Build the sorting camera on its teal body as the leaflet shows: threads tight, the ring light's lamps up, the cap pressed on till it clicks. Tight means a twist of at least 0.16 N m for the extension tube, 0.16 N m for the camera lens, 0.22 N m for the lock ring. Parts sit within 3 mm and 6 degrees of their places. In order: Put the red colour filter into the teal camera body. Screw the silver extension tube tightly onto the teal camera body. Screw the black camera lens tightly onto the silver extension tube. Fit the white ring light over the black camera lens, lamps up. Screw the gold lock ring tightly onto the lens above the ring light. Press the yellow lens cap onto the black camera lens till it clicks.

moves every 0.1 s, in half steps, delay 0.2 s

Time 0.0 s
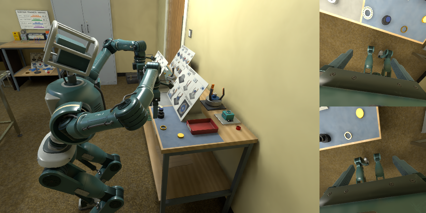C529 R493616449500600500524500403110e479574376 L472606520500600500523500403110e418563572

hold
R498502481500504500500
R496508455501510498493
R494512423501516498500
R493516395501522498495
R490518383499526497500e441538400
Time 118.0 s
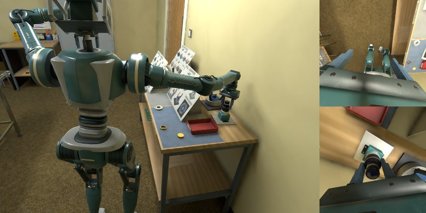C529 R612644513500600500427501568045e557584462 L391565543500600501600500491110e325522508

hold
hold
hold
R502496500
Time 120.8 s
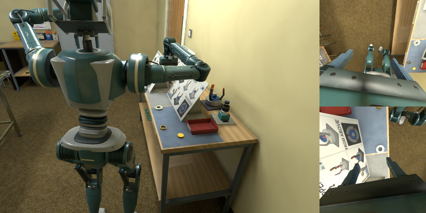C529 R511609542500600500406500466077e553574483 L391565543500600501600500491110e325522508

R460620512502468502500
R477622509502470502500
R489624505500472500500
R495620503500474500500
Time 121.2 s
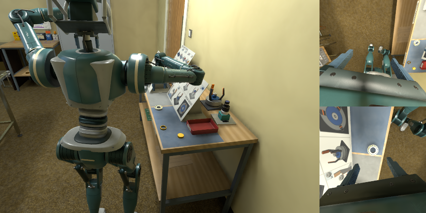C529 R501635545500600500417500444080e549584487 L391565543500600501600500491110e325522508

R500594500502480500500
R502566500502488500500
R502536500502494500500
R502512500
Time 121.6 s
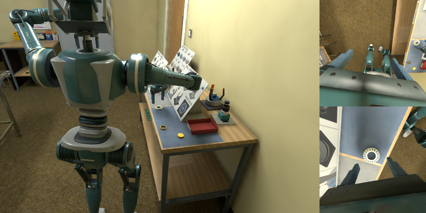C529 R500656545500600500427500432080e547591487 L391565543500600501600500491110e325522508

R502502500
R500500500500500500500
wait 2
R505516497
R509530493
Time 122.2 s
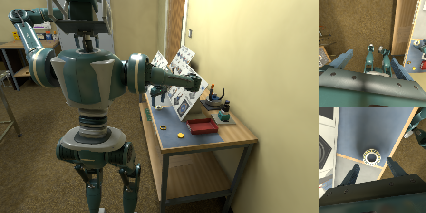C529 R500658545500600500428500431080e547591486 L391565543500600501600500491110e325522508

R509536493
R504532499
R500522500
R500512500
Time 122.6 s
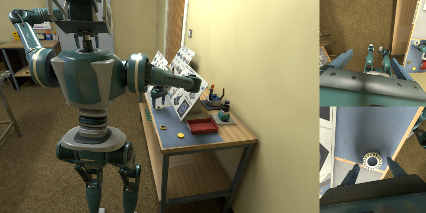C529 R502664544500600500428500431080e547594485 L391565543500600501600500491110e325522508

R500506500
hold
hold
R500500500500500500493
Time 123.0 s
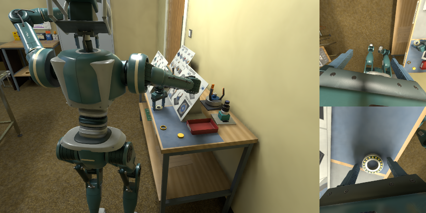C529 R502667544500600500428500431080e546594485 L391565543500600501600500491110e325522508

hold
hold
R500500500500500500493
hold
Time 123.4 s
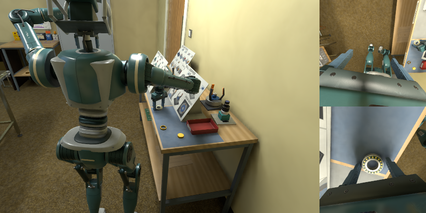C529 R502667544500600500428500431073e546594485 L391565543500600501600500491110e325522508

R500500500500500500493
hold
R500500500500500500493
hold
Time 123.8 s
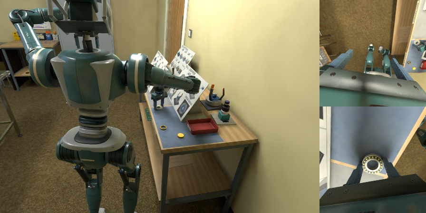C529 R502667544500600500428500431059e546594485 L391565543500600501600500491110e325522508

hold
R500500500500500500493
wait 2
R500470500500502500500
R500436500500504500500
R500406500500506500500
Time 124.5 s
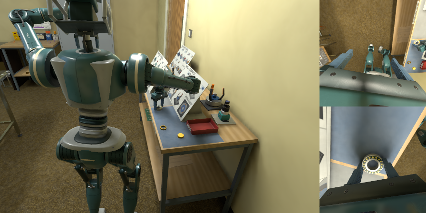C529 R502664544500600500427500431056e547593485 L391565543500600501600500491110e325522508

R502388498498508500500e514454500
R511378493498510500500
R522378489500512500500
R537386481500514500500
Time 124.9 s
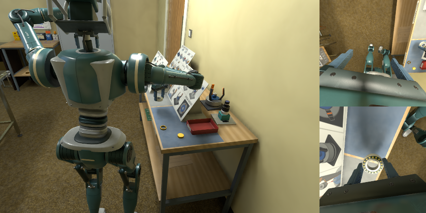C529 R503641544500600500423500436056e550584484 L391565543500600501600500491110e325522508

R550390475498514500500
R563402469498514500500
R576412462498516500500
R587422458500518500500
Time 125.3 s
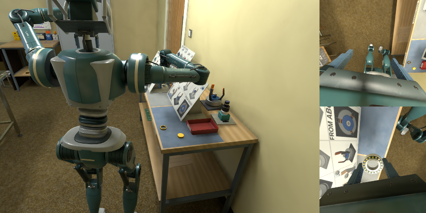C529 R514617539500600500417500444056e555575477 L391565543500600501600500491110e325522508

R596434453500518500500
R598448451498516500500
R604454450498516500500
R608464449500516500500
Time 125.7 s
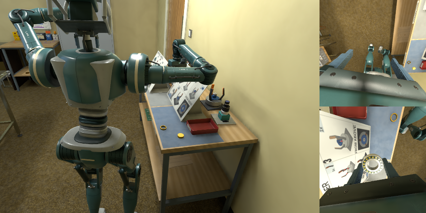C529 R534602529500600500410500456056e559569461 L391565543500600501600500491110e325522508

R609472447500516500500
R609478447500516500500
R609482447500516500500
R611488445500516498500
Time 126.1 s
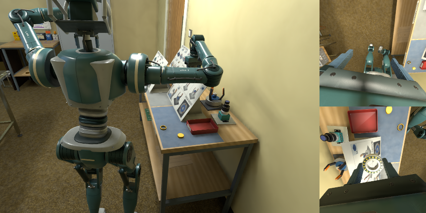C529 R559595517499600500406499467056e559565446 L391565543500600501600500491110e325522508

R611492445500516498500
R613494445500516498500e500502484
R611498447500514498500
R610500449500514498500
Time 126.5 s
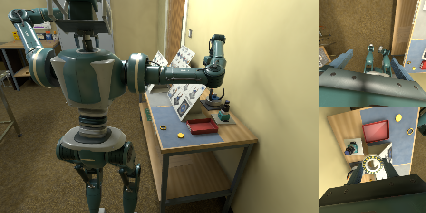C529 R583593505499600500402499479056e558564439 L391565542500600501600500491110e325522508

R604500452498514498500
R582500461498510498500
R558500474498508498500
R530500488
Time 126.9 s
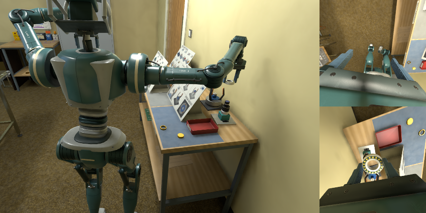C529 R607593494499600500401499489056e559564442 L391565543500600501600500491110e325522508

R508500499
R502500502
hold
B501500500
